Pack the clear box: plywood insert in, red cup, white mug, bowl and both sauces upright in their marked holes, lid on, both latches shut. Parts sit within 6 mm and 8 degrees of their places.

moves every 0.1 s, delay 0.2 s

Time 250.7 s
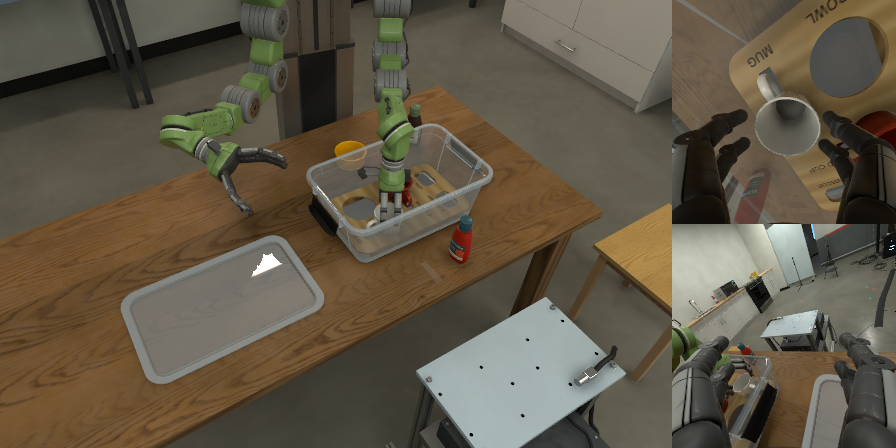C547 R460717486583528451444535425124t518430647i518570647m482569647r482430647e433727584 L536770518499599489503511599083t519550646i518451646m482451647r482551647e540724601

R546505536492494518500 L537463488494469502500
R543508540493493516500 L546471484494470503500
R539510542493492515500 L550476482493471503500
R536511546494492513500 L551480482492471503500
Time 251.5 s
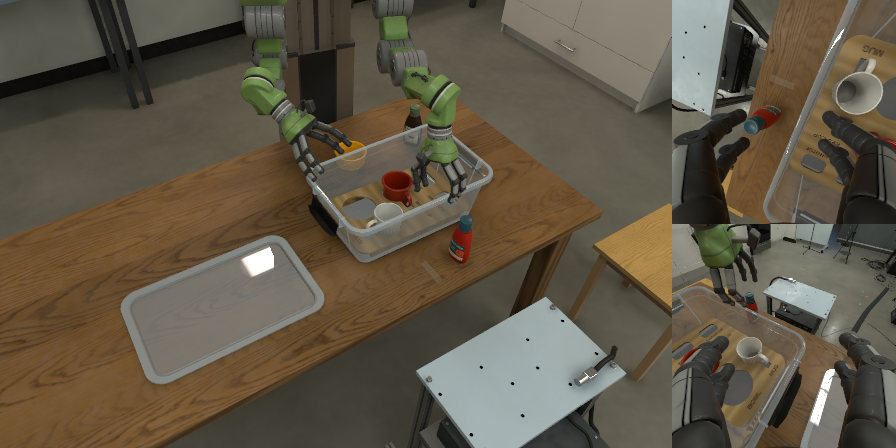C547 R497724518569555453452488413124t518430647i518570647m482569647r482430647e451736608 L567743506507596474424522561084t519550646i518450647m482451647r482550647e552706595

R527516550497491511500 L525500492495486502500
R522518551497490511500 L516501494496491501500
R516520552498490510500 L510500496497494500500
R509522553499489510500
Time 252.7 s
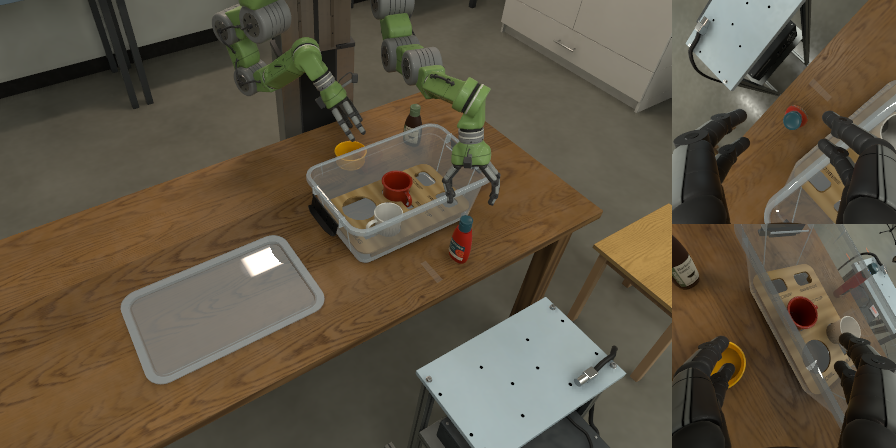C547 R514749585555579471503464407124t518430647i518570647m482569647r482430647e431742644 L584741499511594467407521530084t519550646i518450647m482451647r482550647e560703592

R499525528504486517500
R500524517505484521500
R501523508505482524500
R501521503506482525500
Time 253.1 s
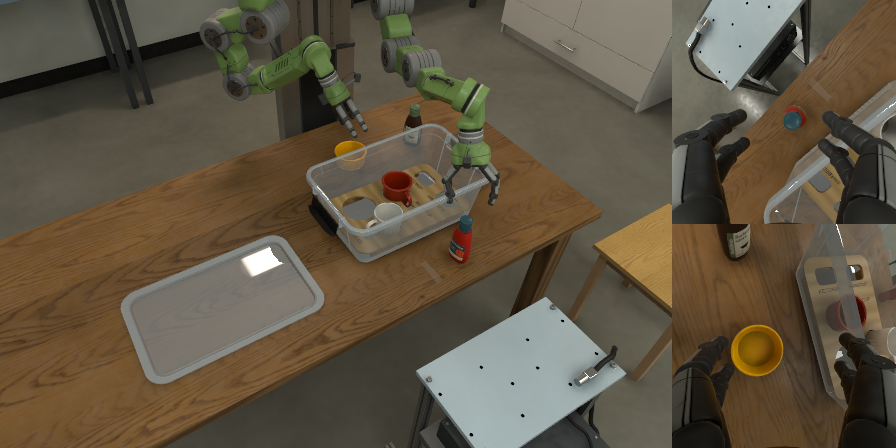C547 R513760601542589482527469409124t518430647i518570647m482569647r482430647e425743638 L584742498511594467407522530084t519550646i518450647m482451647r482550647e560705591

R500521501505484524500
R500523501504487518500
R500526502502492511500
R499522502501496505500
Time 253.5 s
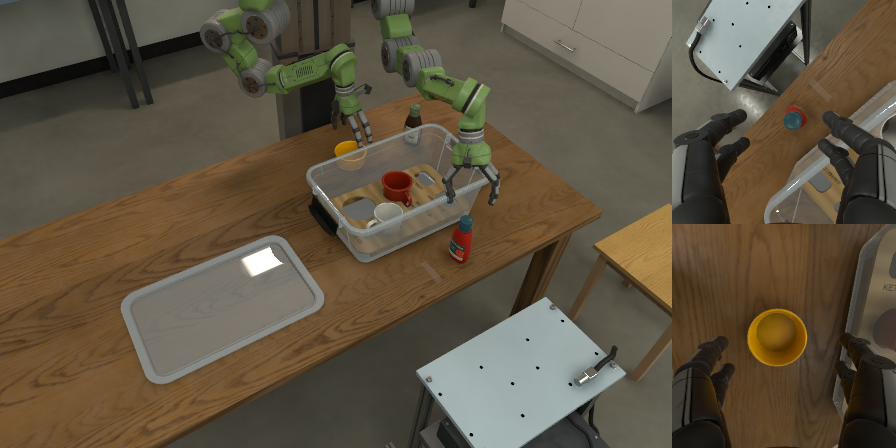C547 R513770603510599497557492418124t518430647i518570647m482569647r482430647e440735632 L584742499511594467407521530084t519550646i518450647m482451647r482550647e560705591

R499515501
R499507500
hold
R500500501
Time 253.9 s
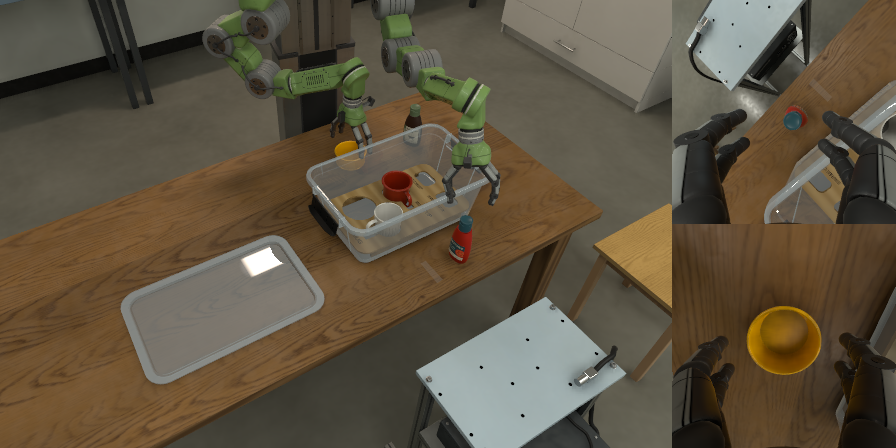C547 R512779604499600501564501423124t518430647i518570647m482569647r482430647e443737631 L584742499511594467407521530084t519550646i518450647m482451647r482550647e560705591

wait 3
R499500501 L499499501
R498500500
hold
hold
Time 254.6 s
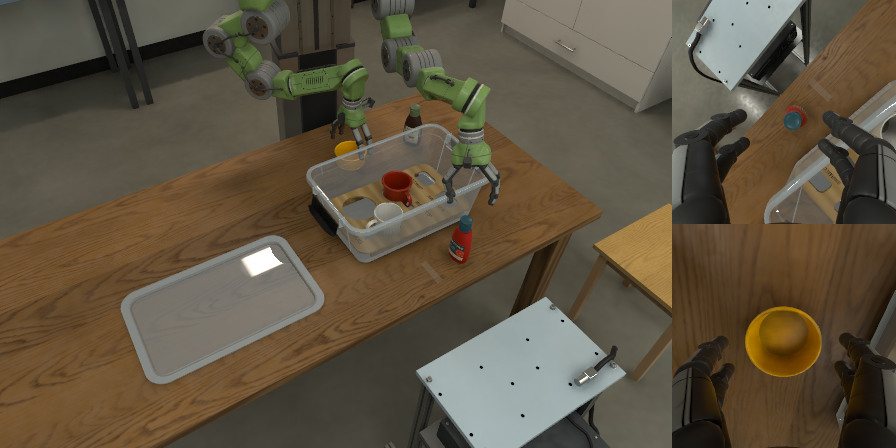C547 R512780604500600500564500423124t518430647i518570647m482569647r482430647e443737631 L584742499511594467407521530084t519550646i518450647m482451647r482550647e560705591

hold
R500507501t500505500i500495500m500496500r500504500
R499513501500501500500
R499516501r500504500
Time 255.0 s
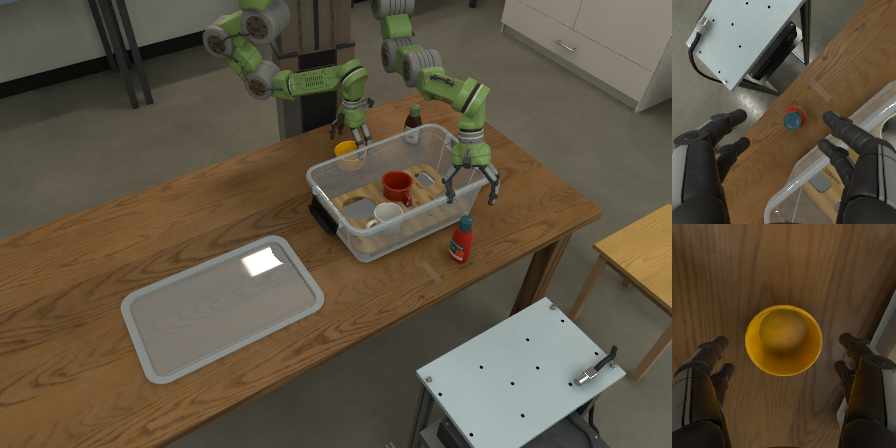C547 R512780603500600500564500423124t518430647i518570647m482569647r482431647e443737631 L584742499511594467407521530084t519550646i518450647m482451647r482550647e560705591

R500515501t500503500i500496500m500497500r500504500
R500509501i500496500m500496500r500504500
Ri500496500r500504500e500511499
Rt500502500i500496500m500497500r500504500
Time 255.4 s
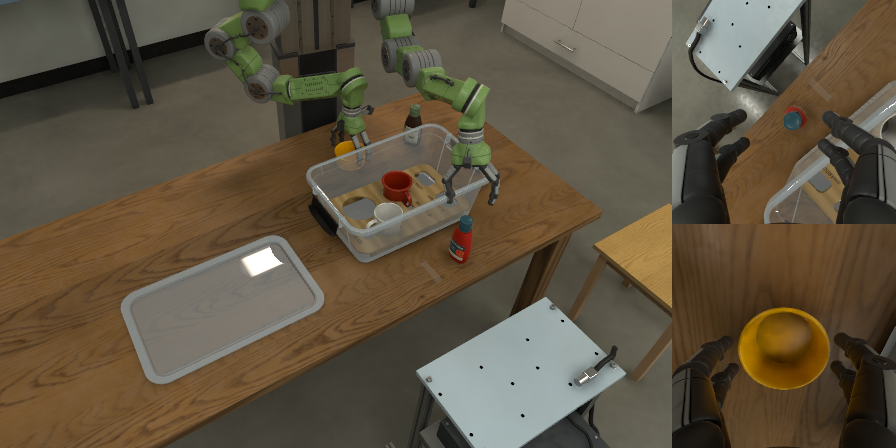C547 R512787603500600501563501423111t518436647i518563647m482564647r482436647e442740631 L584742499511594467407521530084t519550646i518450647m482451647r482550647e560705591

Rt500503500i500496500m500497500r500504500
Ri500496500m500497500r500504500
Rt500503500i500496500m500497500r500504500
Rt500503500i500496500m500497500r500504500
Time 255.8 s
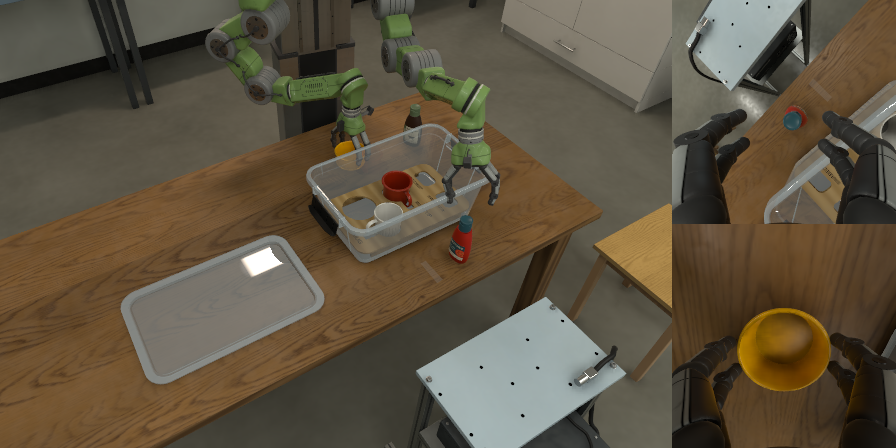C547 R512787604500600500563501423103t518439647i518559647m482560647r482441647e442742631 L584742499511594467407521530084t519550646i518450647m482451647r482550647e560705591

Rt500503500i500496500m500497500r500504500
Rt500503500i500501500m500497500r500499500
Rt500498500m500496500
hold
Rt500504500i500493500m500495500r500507500
R499494501t500510501i500485501m500489501r500515501e501500500
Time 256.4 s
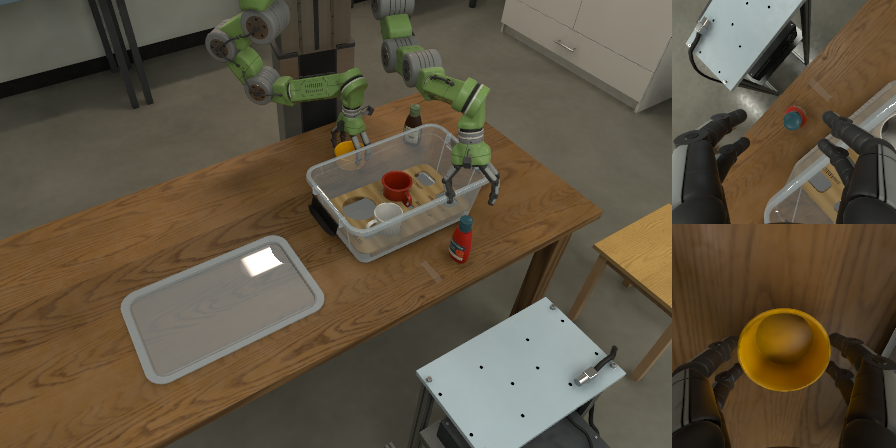C547 R512787604500600501563501423100t518441647i518558647m482556647r482443647e442742631 L584742499511594467407521530084t519550646i518450647m482451647r482550647e560705591

R499488501t500515500i500480500m500482500r500521500e502499499
R500485501e503498499
R500486501t500512500m500482500e503498499 L499499501
R500491500i500481501e502499499
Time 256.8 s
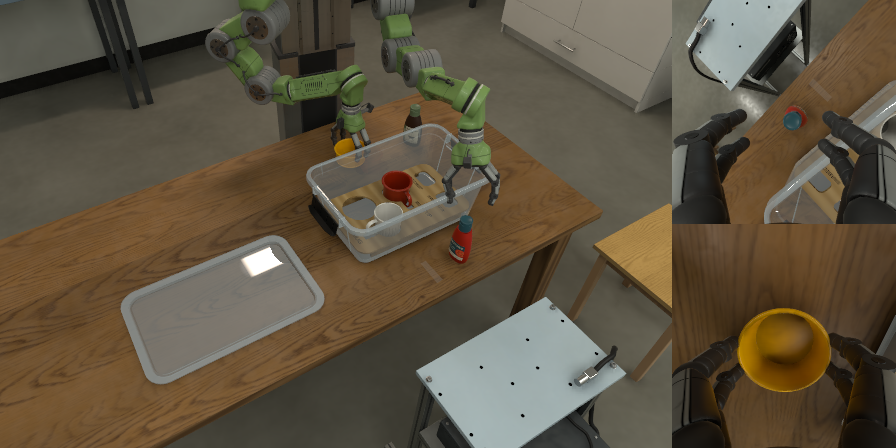C547 R512784604500600500563500422095t518444647i518555647m482554647r482445647e442742631 L584741499511594467407521530084t519550646i518450647m482451647r482550647e560705591

Re502500500
R500500501500500500500
hold
R499499501 Lt499497500i500503500m500502500r500497500
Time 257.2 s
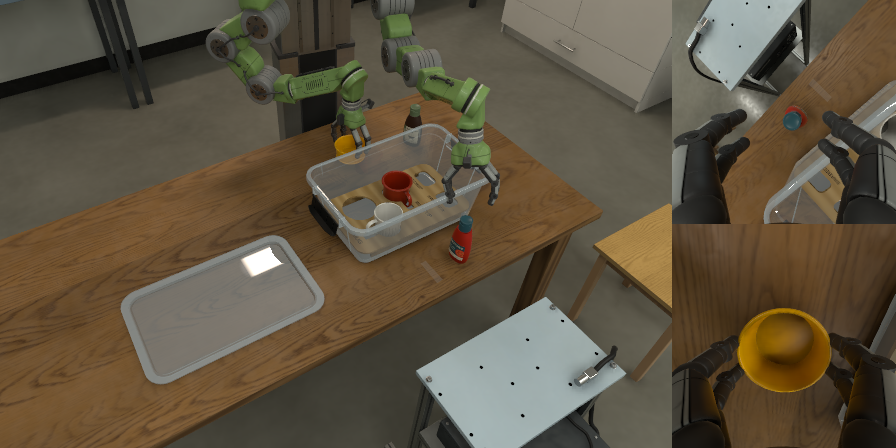C547 R512781603500600500563500423094t519444647i518555647m482554647r482446647e443741631 L584742498511594467407521530084t519550646i518450647m482451647r482550647e560705591

R499498501 L500499501499498501500t499496500i500505500m500505500r500495500
R500496501499501499500 L500499501498496502500t500490500i500513500m500513500r500487500
R505494499497504491500 L500499501496492502500t500499500i500503500m500503500r500498500
R509493497496508482500 L499499502495488503500i500498500m500498500r500502500
R510491496494511477500 L499499502493484505500m500494500
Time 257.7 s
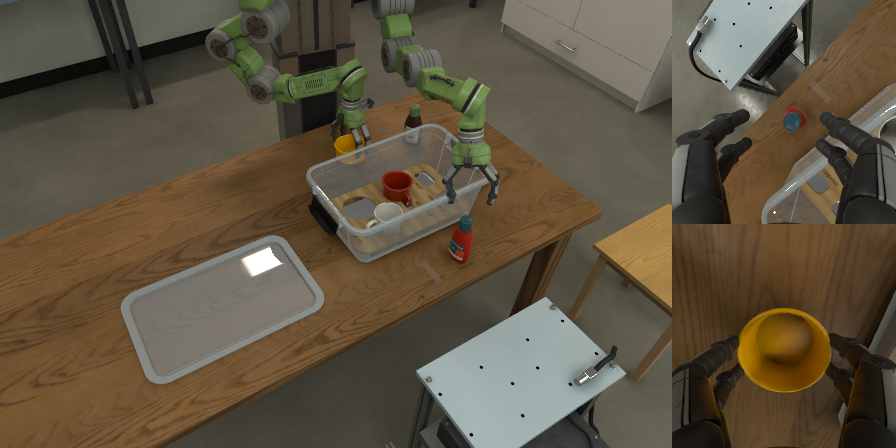C547 R512780604501600500563499422094t519444647i518554647m482554647r482446647e443741631 L584741498511593466406520527074t518546646i518455647m482455647r482545647e560705592

R509488495493512476500 L499499502491480506500
R503477492493511478500 L500500502489476508500
R494465488492510480500 L500499501488473510500
R487456485492509482500 L500499501488475510500
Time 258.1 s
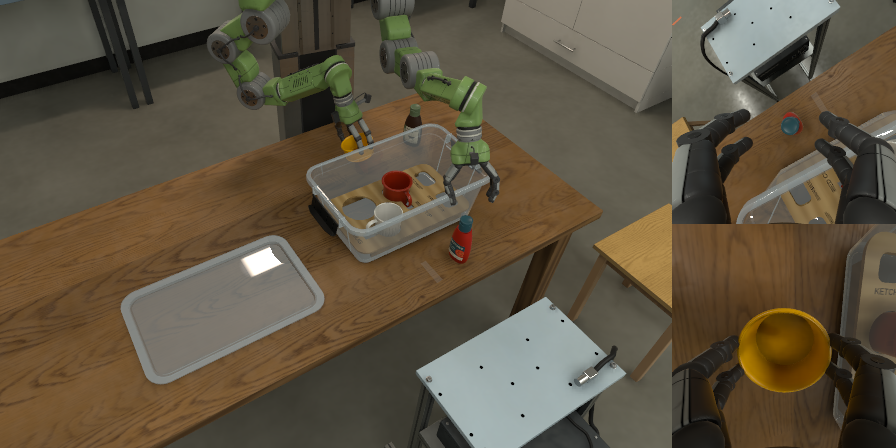C547 R517776601530595489547475415094t519444647i518554647m482553647r482446647e433749635 L584741499513591460401515502077t518547646i518454647m482454647r482547647e559709595

R483451483492509484500 L499499501490479508500
R484450479492510486500 L500500501492484507500
R487452475492511487500 L500500501493488506500
R493456469493512488500 L500500501495492504500
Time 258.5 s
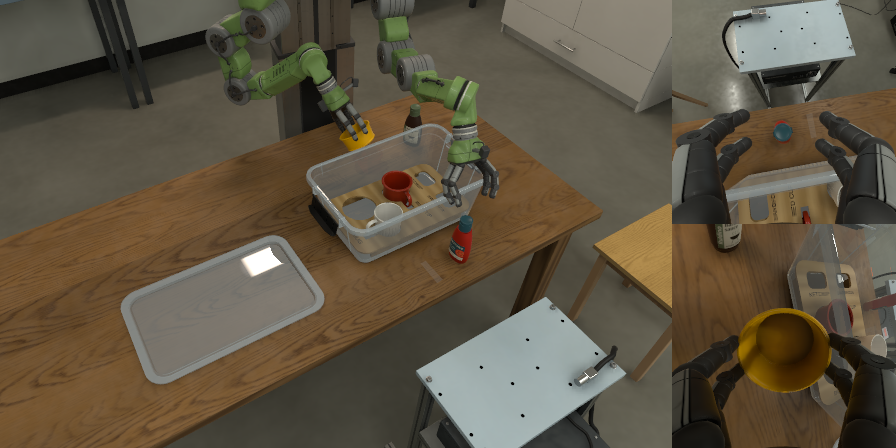C547 R513758594552581472525455414094t519444647i518554647m482553647r482446647e423749642 L584741498517585450406498465077t518547646i518454647m482453647r482547647e557714600

R498463463494513491500 L500499501497495502500
R503472457495513494500 L501500501499497501500
R507480453497513496500
R511490449500513498500 L500499501
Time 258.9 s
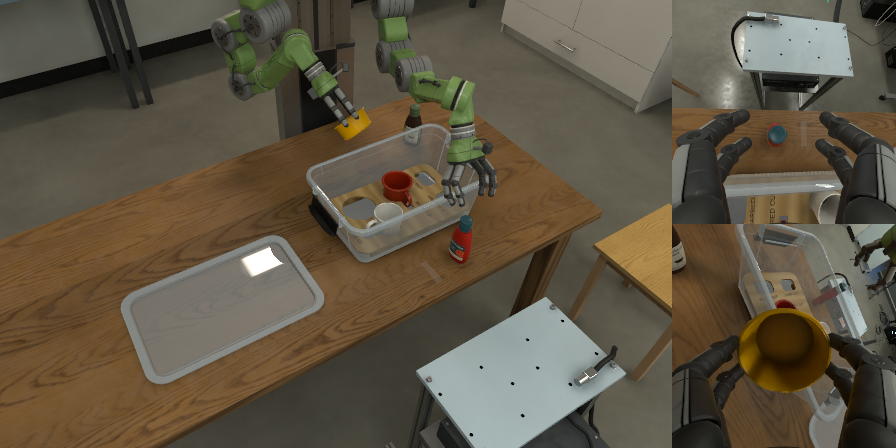C547 R509739580558568455501444417094t519444647i518554647m482553647r482446647e429748645 L584741498518582446413489453077t518547646i518454647m482453647r482547647e557716602

R513500446503512501500
R515508446505510503500
R515513448507509504500
R513518458509509506500
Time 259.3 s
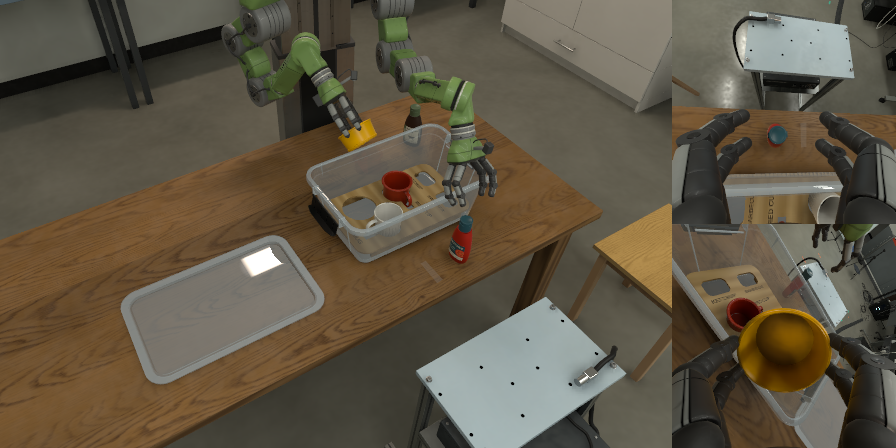C547 R512734557550567445485445418094t519444647i518554647m482553647r482446647e445747633 L585741498518582447413488452077t518547646i518454647m482453647r482547647e557716602

R510522470513508509500
R505525485517507512500
R501528496521507514500
R500529502522506515500
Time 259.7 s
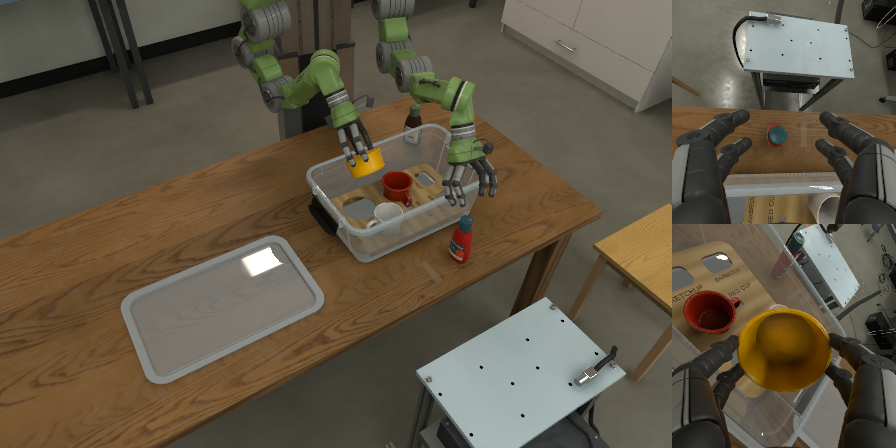C547 R517742538537579451478456413094t519444647i518554647m482553647r482446647e458741617 L585741498518582447413488452077t518547646i518454647m482453647r482547647e557716602

R500529502522506515500e525488469 Le500498499
R500529501522506515500e525487468 Le501504497
R499529500521505514500
R499531502514503509500
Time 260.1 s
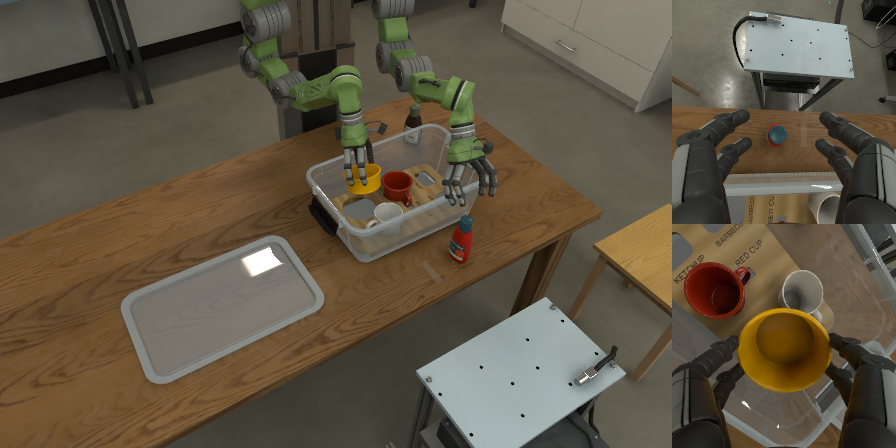C547 R517756538515596478476482405094t519444647i518554647m482553647r482446647e467733606 L584741498519582447413488452077t518547646i518454647m482453647r482547647e556716603

R498533503506501504500
R498525502i501482501m501483501r501518501
R499515501500500500500
R500507501
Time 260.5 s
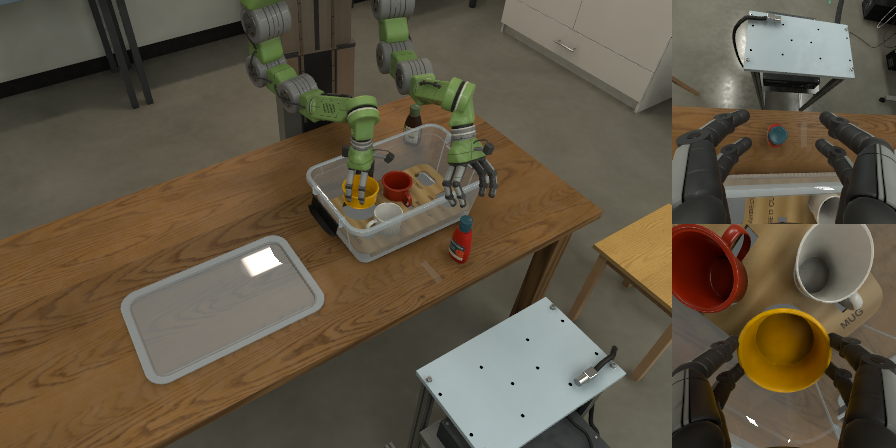C547 R516770539500600500473500404094t519444647i518554647m482553647r482446647e472729598 L585741498518583447413488452077t518547646i518454647m482453647r482547647e557717602

hold
Ri501482500m501483500r501518500
hold
hold
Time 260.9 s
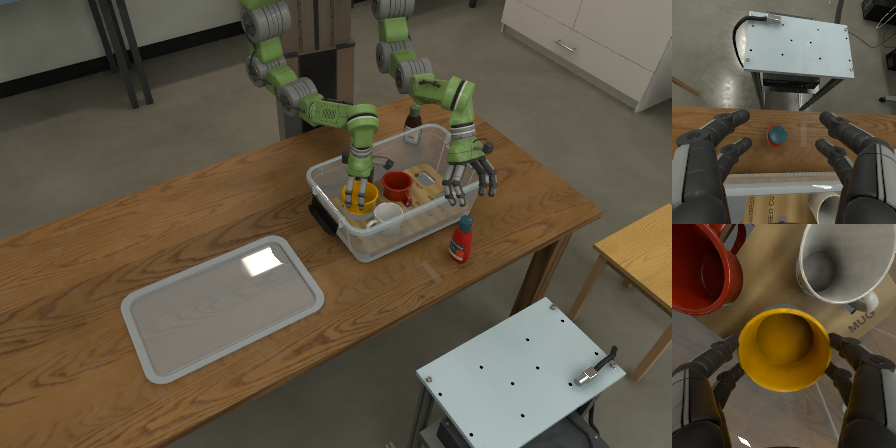C547 R516774539500600500472500404094t519444647i518554647m482554647r482445647e472732599 L585741498518583447413488452077t518547646i518454647m482453647r482547647e557717602

R499502502
R499507502
R500515501i501482500m501483500r501518500
R500520501i501482500m501483500r501518500
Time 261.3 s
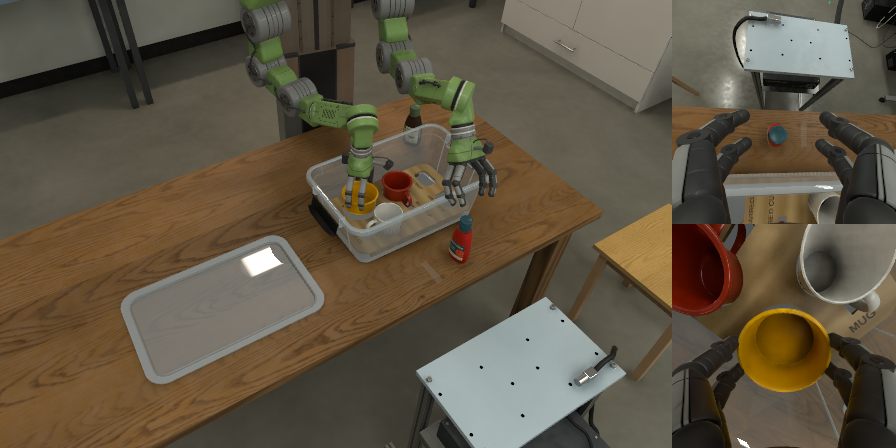C547 R516775539500600500472500404094t519444647i518554647m482553647r482445647e471732599 L585741498518583447413488452077t518547646i518454647m482453647r482547647e557717602

R499520501i501482500m501483500r501518500
R499517501499501500500i501482500m501483500r501518500
R499513501i501483500m501484500r501518500 L499499501
R500508501i501483500m501484500r501519500
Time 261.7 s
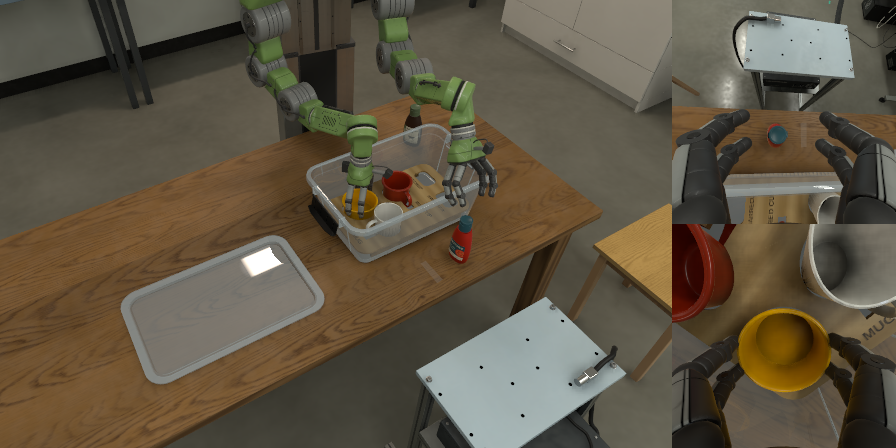C547 R516783539500600500472500404094t519444647i518554647m482553647r482445647e471736599 L585741498518583447413488452077t518547646i518454647m482453647r482547647e557717602

Ri501483500m501484500r501519500
Ri501482500m501483500r501518500
R499500501i501482500m501483500r501518500
Ri502482500m502483500r502518500
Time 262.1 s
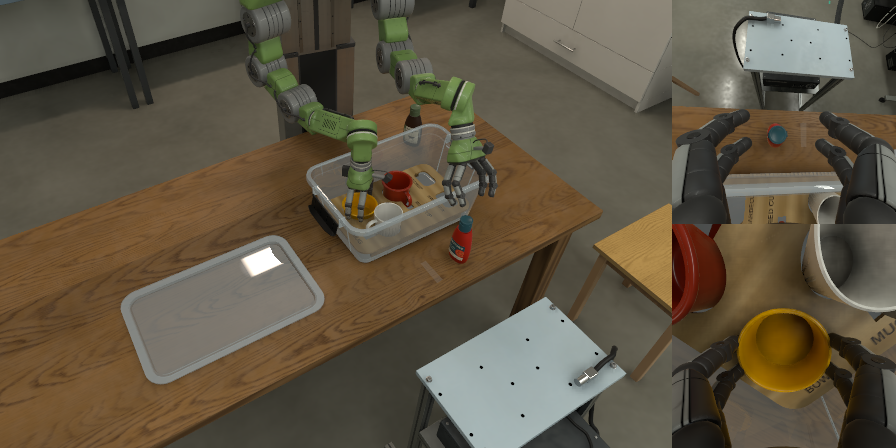C547 R516786539500600500472500404094t519444647i518554647m482553647r482445647e471738600 L584741498518583447413488452077t518547646i518454647m482453647r482547647e557717602

Ri502482500m502483500r502518500
Rt499512501i502482501m502483501r502518501
Rt499506501i501491501m501492501r501509501 L499500501501500500500
Rt501500500i500500501m500500501r500501500 L499502501503500501500
Rt500499500i500501500m500501500r500499500 L500505500506500502500
Rt500498500i500501500m500501500r500498500 L500508500509499502500
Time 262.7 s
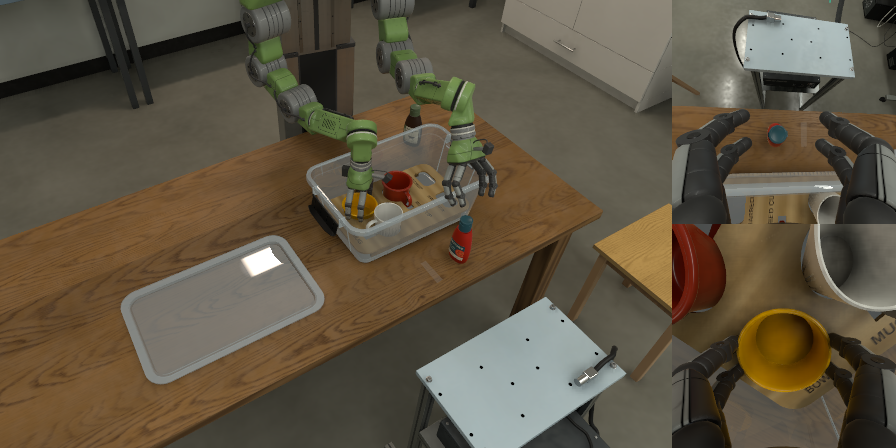C547 R516786539500600500472500404095t518444647i518555647m482554647r482445647e471739600 L584741498518583448413489452077t518547646i518454647m482453647r482547647e557717602

Rt500498500i500501500m500501500r500498500 L500510499513499504500
Rt500497500i500502500m500502500r500497500 L500512499519498506500
R500497501t500494500i500508500m500508500r500492500 L501513500521498506500e509463466
R500492501i500507500r500493500 L499516500515499504500e507481473
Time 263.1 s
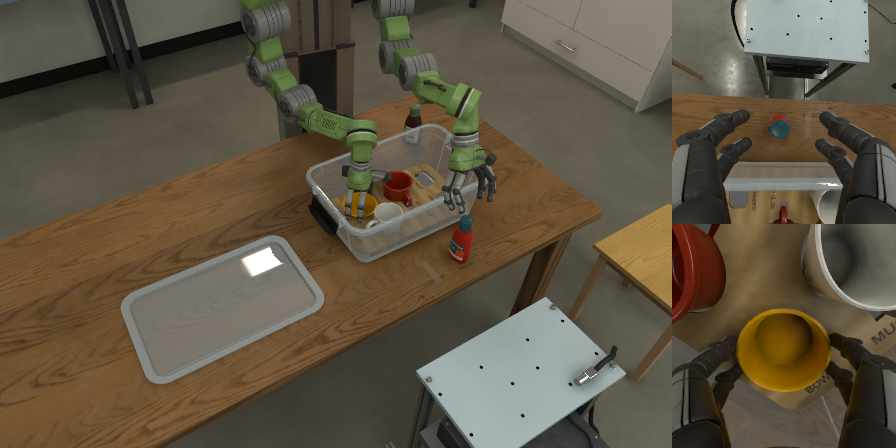C547 R516786539500600500472500404100t519441647i518557647m482556647r482443647e471739600 L585746498515592463414493449077t518547646i518454647m482453647r482547647e558710596

R500484500499496499500r500496500 L499517501508500502500e504497485
R501476498497488498500 L499514502e502504495
R502470496494478496500e501495498 L500509502e501506498
R503467492491470495500t500501500 L500504502
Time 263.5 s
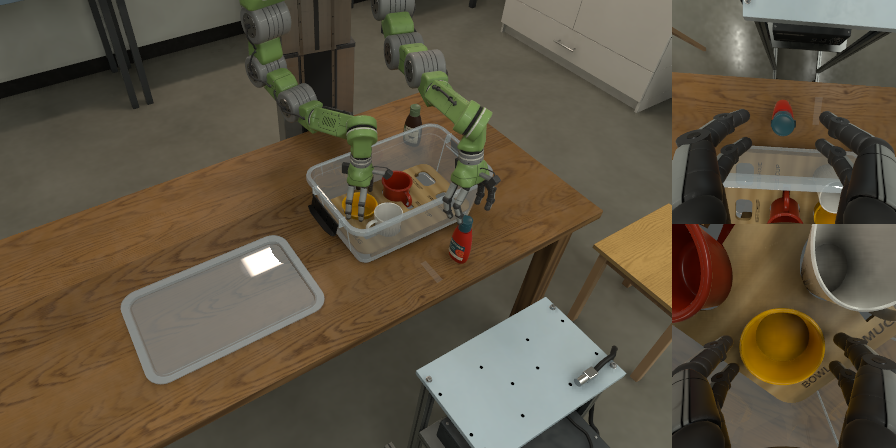C547 R517782538501600498476498403113t519435647i518564647m482563647r482436647e471738600 L585754498510598482415499447077t518547646i518454647m482453647r482547647e560701585

R503465488489465495500
R503462485487463496500 L499499501
R504460484486464498500
R504459482486466499500
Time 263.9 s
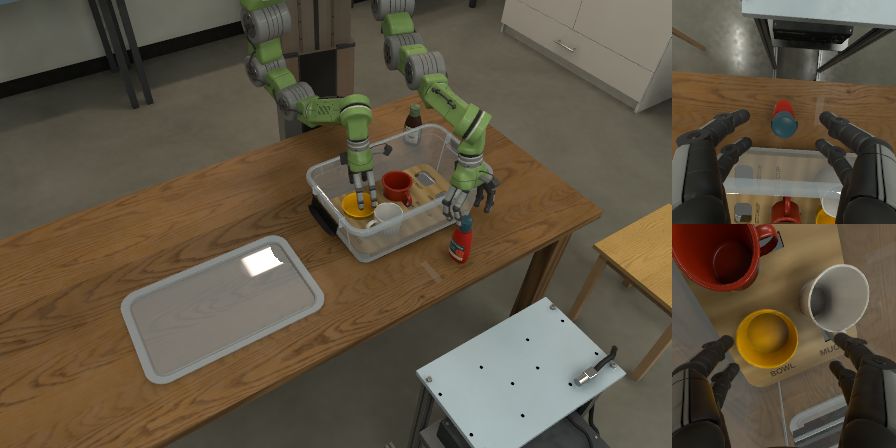C547 R518765533513598485529481406112t519436647i518564647m482564647r482436647e470737600 L585756498511598482415499447077t518547646i518454647m482453647r482547647e561703585

R504461482487469500500
R504464483488474500500
R503469485490479501500
R503474488492484501500
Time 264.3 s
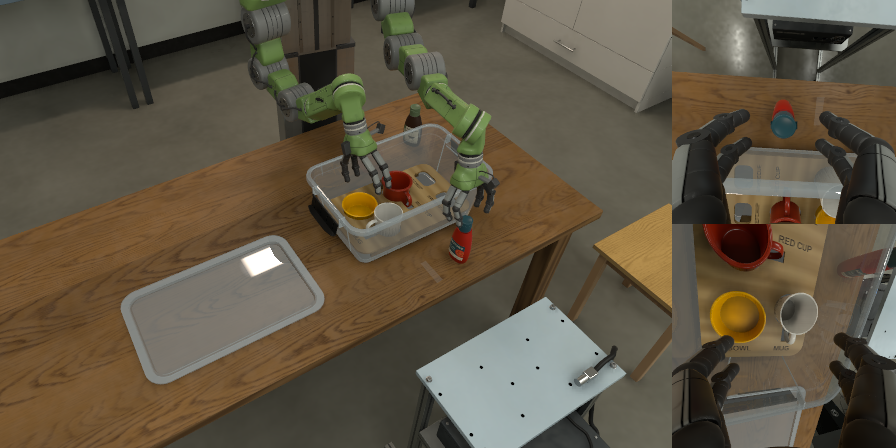C547 R520750525522594475564467430112t519436647i518564647m482564647r482436647e471734596 L585756498511598482415499447077t518547646i518454647m482453647r482547647e561703585

R502481491494488501500
R501488495496492500500
R500493498498496500500
hold
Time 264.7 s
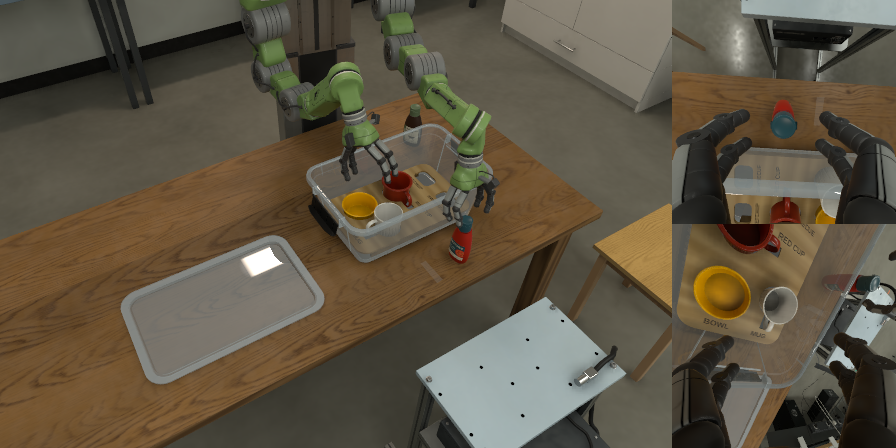C547 R521740520526592470578462451112t519436647i518564647m482564647r482436647e473731591 L585756498511598482415499447077t518547646i518454647m482453647r482547647e560703585

hold
hold
L499504501t500494500i500505500m500505500r500495500
L499510501500499500500
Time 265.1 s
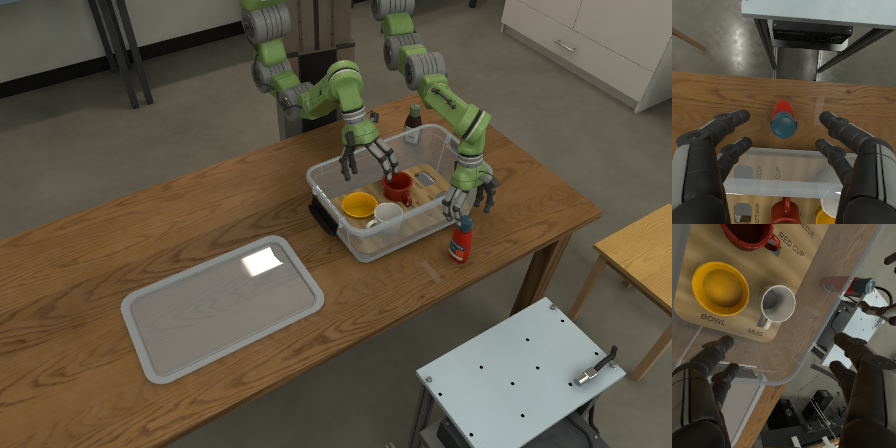C547 R522739520527592470579461453112t519436647i518564647m482564647r482436647e473730590 L585756498511598482415499447077t518547646i518454647m482453647r482547647e561703585

L499518502i500505500m500505500
L499524502t500495500i500505500m500505500r500495500
L499526501t500495500i500505500m500505500r500495500
L499526501500500500500t500495500i500505500m500505500r500495500
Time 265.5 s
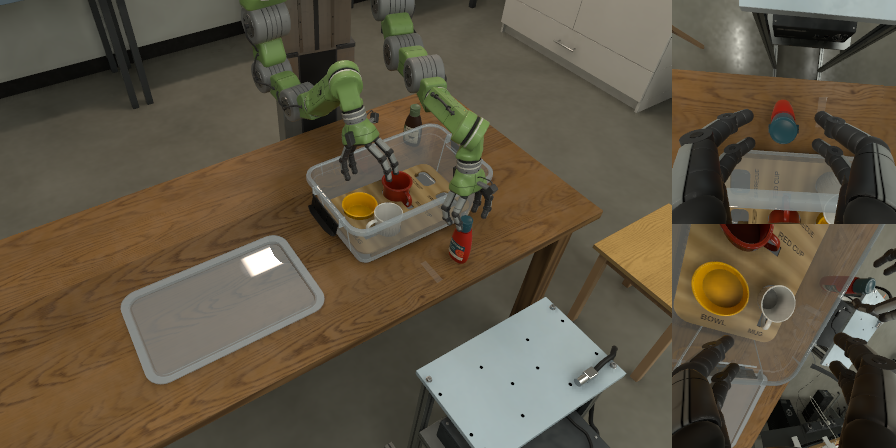C547 R522739520527592470579461453112t519436647i518564647m482564647r482436647e473730590 L584762498511598482416499446067t518541646i518458647m482458647r482543647e560705585

L499526502t500495500i500505500m500505500r500495500
L500524502t500495500i500505500m500505500r500495500
L500519502t500495500i500505500m500505500r500495500
L500512502t500495500i500505500m500505500r500495500
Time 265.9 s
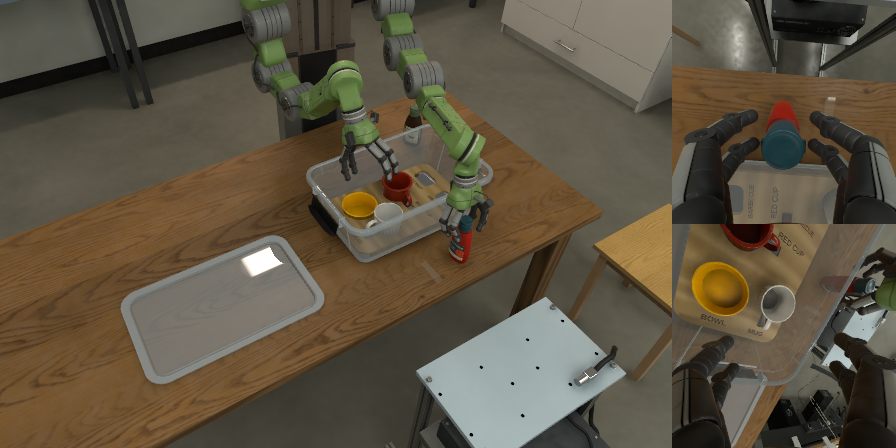C547 R522739519527592470579461453112t519436647i518564647m482564647r482436647e473730590 L584773498510598483416499446055t518535646i518464647m482463647r482537647e560710585

L499505502t500495500i500505500m500505500r500495500
Lt500495500i500505500m500505500r500495500
Lt500495500i500505500m500505500r500495500
Lt500495500i500505500m500505500r500495500
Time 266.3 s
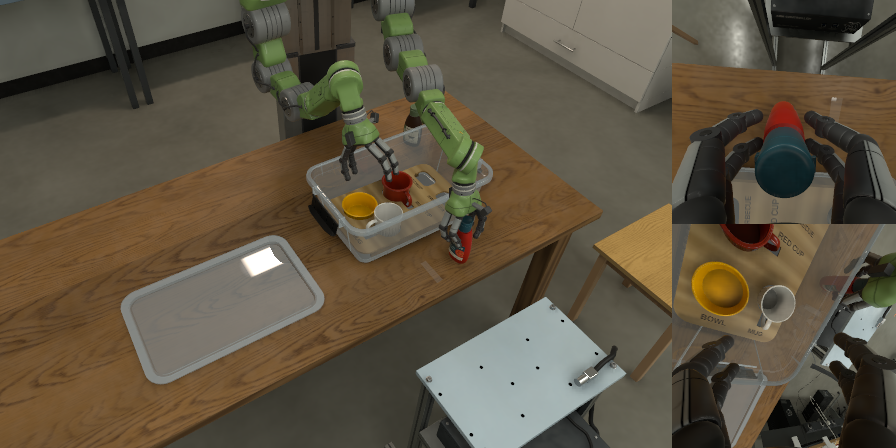C547 R522739520527592470579461453112t519436647i518564647m482564647r482436647e473730590 L584778498511598482416499446043t518529646i518469647m482469647r482531647e560713585

Lt500495500i500505500m500505500r500495500
Lt500495500i500505500m500505500r500495500
Lt500498500i500505500m500505500r500495500
Lt500501500i500501500m500501500r500495500
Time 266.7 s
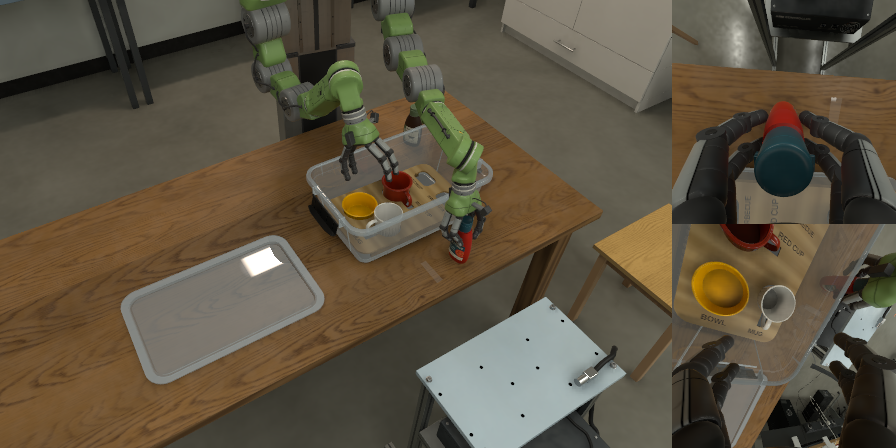C547 R522739520527592470579461453112t519436647i518564647m482564647r482436647e473730590 L584778498511598482416499446033t518523647i518475647m482474647r482526647e560713585

Lt500497499i500504499m500504499r500496499
Lt500490497i500513496m500513496r500487496
L499494501t500486496i500518494m500518494r500483494
L499487501
L499483501t500488496i500518494m500518494r500483494
L499484502t500489496i500517494m500517494r500484494
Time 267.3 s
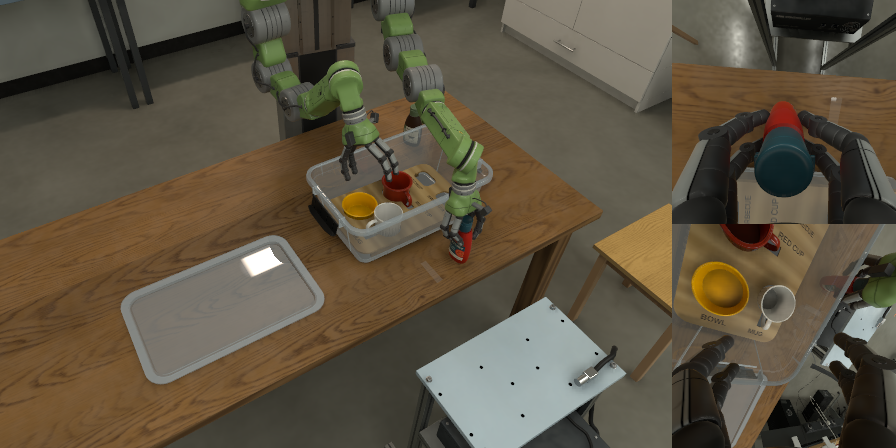C547 R522739519527592470579461453112t519436647i518564647m482564647r482436647e473730590 L584778498511598482416499446029t519522646i518477647m482476647r482523647e560712585

L500489502t500487495i500519493m500519493r500482493
L500495502t500486494i500521492m500521492r500480492
Lt499484494i500523491m500524491r500478491
hold
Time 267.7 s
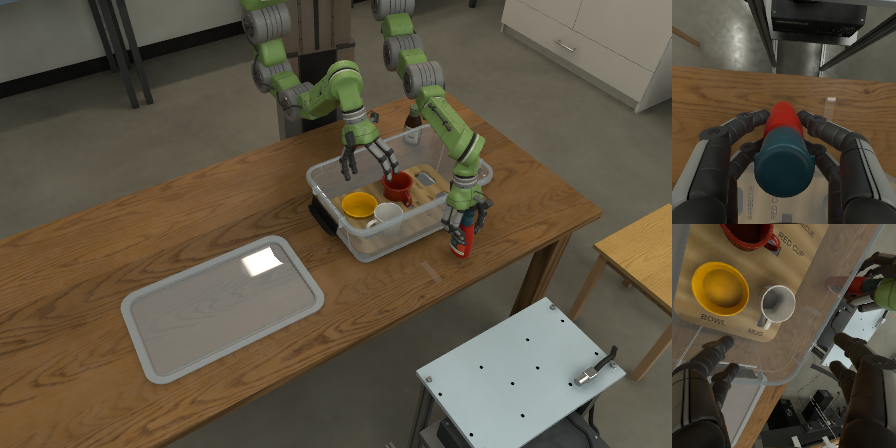C547 R522739520527592470579461453112t519436647i518564647m482564647r482436647e473730590 L584772498511598482416499447028t519521646i518477646m482477646r482522646e560710585

L499498502
L499496502
L500493503499500499500
L503484508494501497500
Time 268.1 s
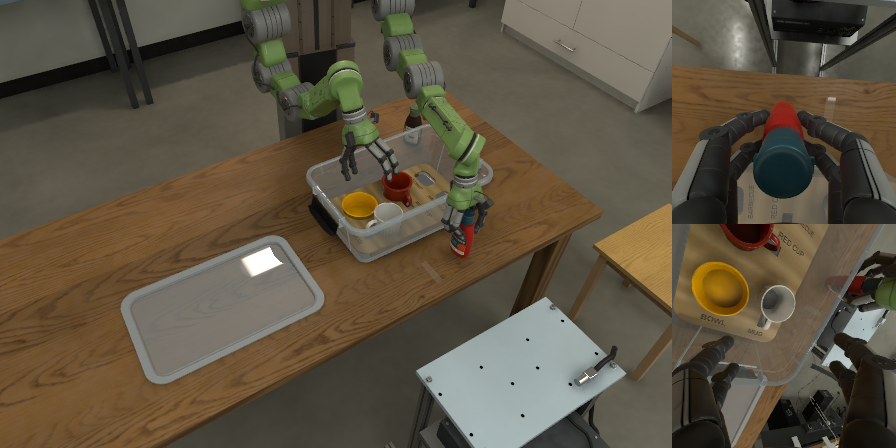C547 R522739519527592470579461453112t519436647i518564647m482564647r482436647e473730590 L584772498511598482416499446027t519521646i518477646m482477646r482522646e560710585

L508476515489503495500
L516469524485504493500
L523464531483504491500
L526462537484504490500
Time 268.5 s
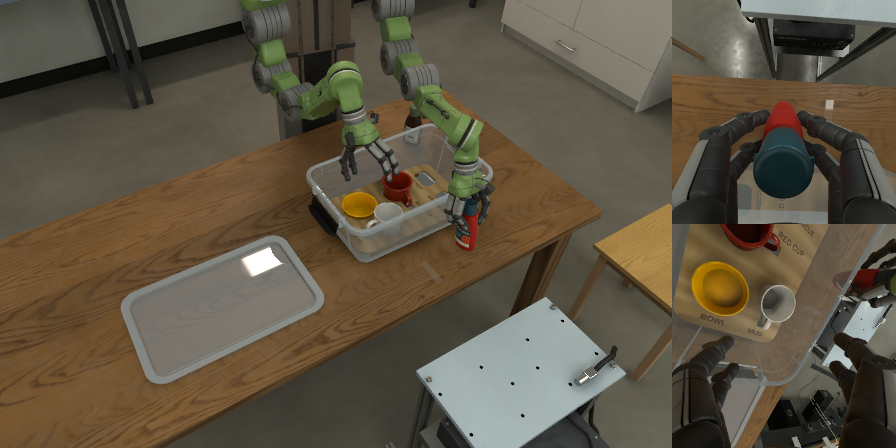C547 R522739519527592470579461453112t519436647i518564647m482564647r482436647e473730590 L587764502515594470414498449027t519521646i518477646m482477646r482522646e559716592

L527462540486503490500
L526464542489502490500
Re501499499 L525465544491502490500e501517533
L524465544492502490500
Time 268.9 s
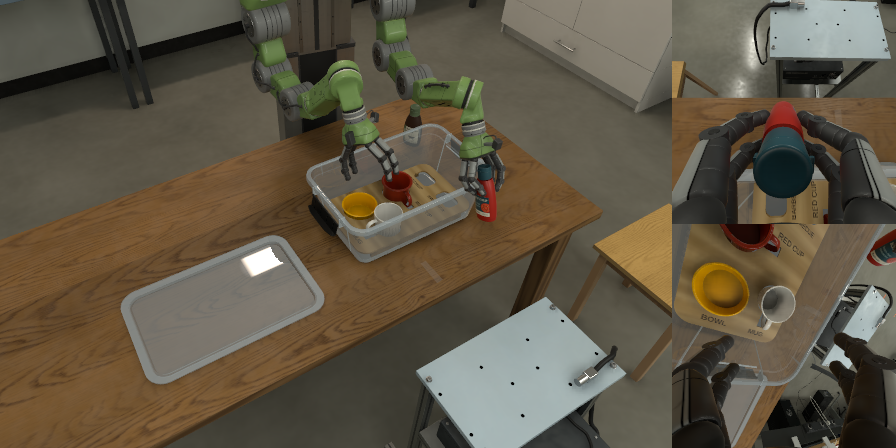C547 R522739520527592470579461453112t519436647i518564647m482564647r482436647e473730590 L599748517525582448411498454027t519521646i518477646m482477646r482522646e560729613

L523467543493501491500
L519470538495501492500
L515477531496500493500
L510484521497500495500
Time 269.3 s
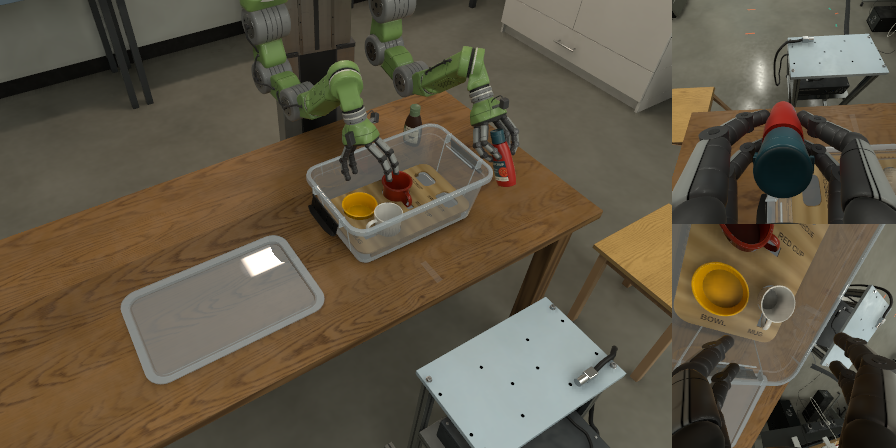C547 R522739520527592470579461453112t519436647i518564647m482564647r482436647e473730590 L610733535534571438410505456027t519521646i518477646m482477646r482522646e560735627

L506490513
L503494507499500499500
hold
hold
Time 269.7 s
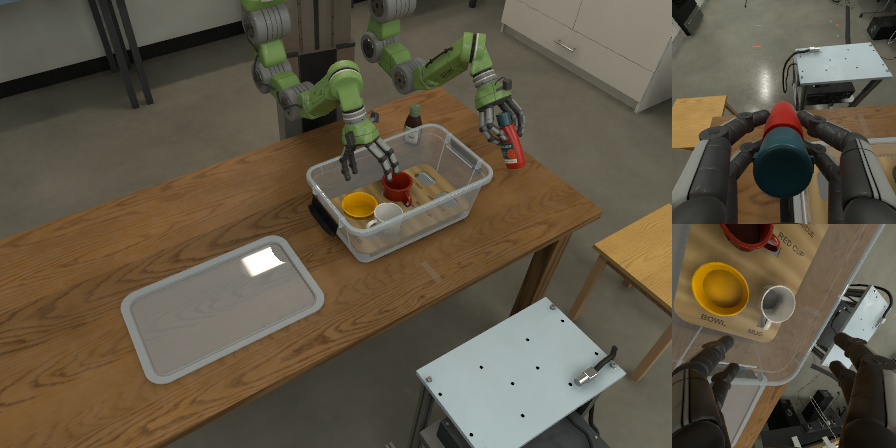C547 R522739520527592470579461453112t519436647i518564647m482564647r482436647e473730590 L615727542537566435410508456027t519521646i518477646m482477646r482522646e560736633

hold
B500498500
B501492502
B501483505
